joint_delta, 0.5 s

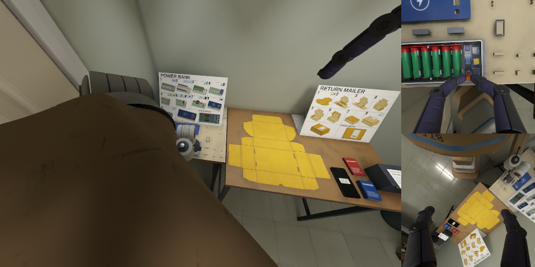R joints 161 -20 -132 57 15 95 156, 278 58 600, 0 0 -100, 0 100 0, 126, tips 0 -74 146, 0 74 147. L joints -25 12 -4 122 65 -86 85, 199 417 43, 16 20 -97, 78 -62 0, 6, tips 0 12 146, 0 -11 147. Torso joints 674. Base. Head 60 52. Camera 50 67 684, 30 53 -79, 87 -50 0

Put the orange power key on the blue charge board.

R499499500499500501500500i500500500 L532470553469488458447494t500497498i500507498 B500500500
